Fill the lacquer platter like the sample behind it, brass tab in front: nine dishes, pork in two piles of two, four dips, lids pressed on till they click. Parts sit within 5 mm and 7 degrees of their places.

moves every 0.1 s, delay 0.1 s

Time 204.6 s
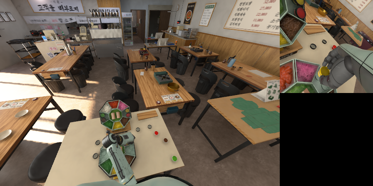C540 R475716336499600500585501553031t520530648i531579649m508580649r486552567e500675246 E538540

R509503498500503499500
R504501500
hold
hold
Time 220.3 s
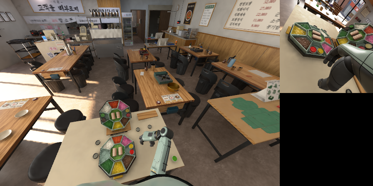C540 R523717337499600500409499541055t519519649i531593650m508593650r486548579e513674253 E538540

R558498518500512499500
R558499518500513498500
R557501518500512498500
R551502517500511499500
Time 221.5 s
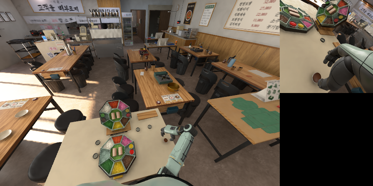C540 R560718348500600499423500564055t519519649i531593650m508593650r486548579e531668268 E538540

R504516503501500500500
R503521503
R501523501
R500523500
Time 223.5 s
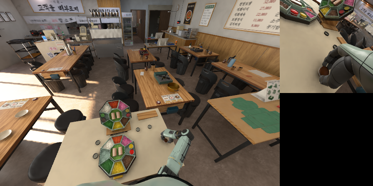C540 R561736349500600500423500564031t519530649i531580650m508581649r486549571e532667269 E538540

R500491500t501507499r500501498
R500484500m500497500
R499479500r500501498
R499474500i499496499r500501499
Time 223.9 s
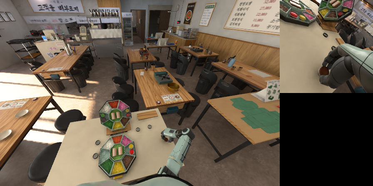C540 R561728349500600500423500564031t519531649i531580650m508581650r486551569e532667269 E538540

R498471499m499496499r500501499
R490475497500497500500r500501499
R478482494499494500500
R465488491499491500500
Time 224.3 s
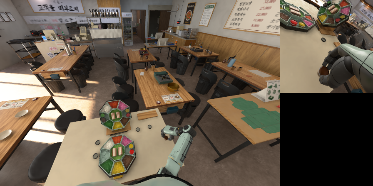C540 R556719348501600500420500561031t519531649i530580650m508580650r486552568e529668267 E538540

R455492488500489500500
R448494486500487501500
R445496485499486501500
R444497485499486501500
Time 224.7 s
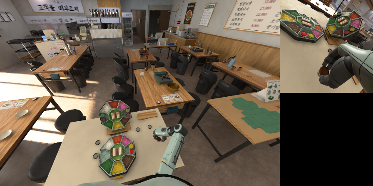C540 R531715341501600500409501542031t519531649i530580650m508580650r486552568e519672261 E538540

R443497485500486501500
R443498484500486501500
R443499484500486501500
R443499484500486501500t500508499i500497500
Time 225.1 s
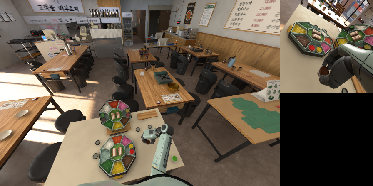C540 R510715335502600501403502525031t519531649i530580650m508580650r486552568e511674253 E538540

R443499484499486502500
R443500485499486502500
R444501485500485501500
R443501484500485501500
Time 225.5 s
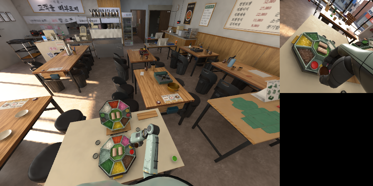C540 R485714328502600500400502503031t519531649i531580650m508580650r486552568e507675249 E538540

R443501484500486502500
R443502485500486502500
R443502485500486502500
R443503485499486502500
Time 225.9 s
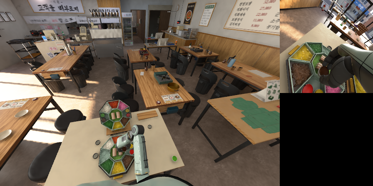C540 R457715320502600500402502479031t519531649i531580650m508580650r486552568e504675249 E538540

R443503485499486502500
R442504485500486501500
R444504485500486501500
R450504487500488502500
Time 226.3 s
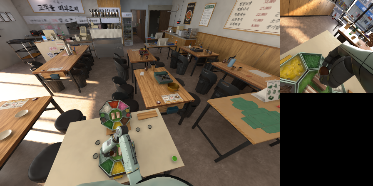C540 R435717314502600500408502461031t519531649i531580650m508580650r486552568e497674255 E538540

R458504489500490502500
R471503492500493502500
R482501495499496501500
R490501498499498501500
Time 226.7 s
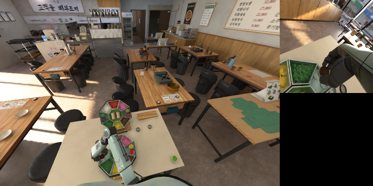C540 R422718311501600500413501451031t519531649i531580650m508580650r486552568e492672259 E538540

R495501500500499501500
R498500500t499507498
hold
hold
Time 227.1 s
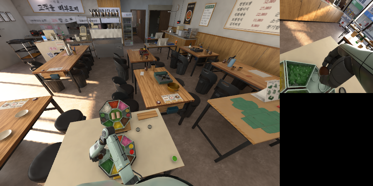C540 R420718310501600500414501450031t518531649i531580650m508580650r486552568e491672260 E538540

hold
hold
R500508500
R500516501500500501500
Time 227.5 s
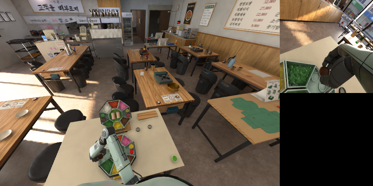C540 R420721311500600500414500450031t518531649i531580650m508580650r486552568e491672260 E538540

R501518500
R501517500
R500516500
R500515500t502507498m501496498
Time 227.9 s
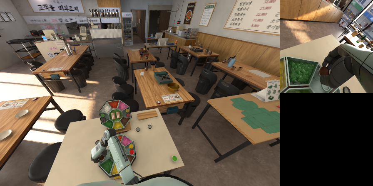C540 R420727311500600500414500450031t518531649i531580650m508580650r486552568e492672259 E538540

R500513500
R500510500
R500507500
R500504500t500506499m500498499
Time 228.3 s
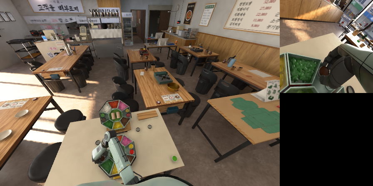C540 R420732311500600500414500450031t519531648i531580650m509580649r486552568e492672259 E538540

Rt500502500i500499500m500499500
Rt500499500i500501500m500501500
hold
Rt500499500i500501500m500501500
Rt500499500i500501500m500501500
Rt500497500i500504500m500503500
Rt500493500i500508500m500507500r500499503
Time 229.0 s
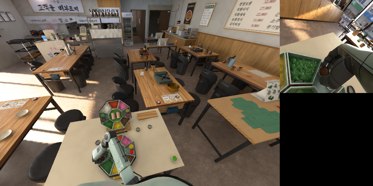C540 R420732311500600500414500450035t519529648i531581650m509582650r486552568e492672259 E538540

Rt500495500r500499506
Rr500499506
Rr500499507
Rt501500500r500499505
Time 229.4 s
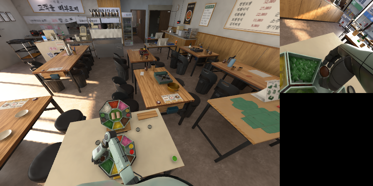C540 R420732311500600500414500450047t519523648i531589650m509588650r486550574e492672259 E538540

Rr500498505
hold
hold
R500496500
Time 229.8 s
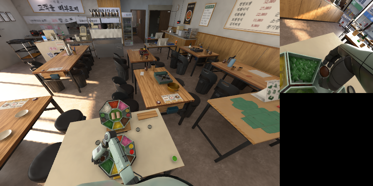C540 R420732311500600500414500450047t520523648i531589650m509589650r487548579e492672259 E538540

R500490500i500499499
R500484500
R502481500t500498500i500502500m500502500
R512483500500504500500t500496500i500505500m500505500
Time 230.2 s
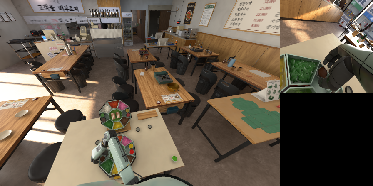C540 R421726311500600500414500450047t520523648i531588650m509589650r487548579e492672259 E538540

R524487500499508500500
R537489500499512500500
R548491500500515499500
R555493500500517499500
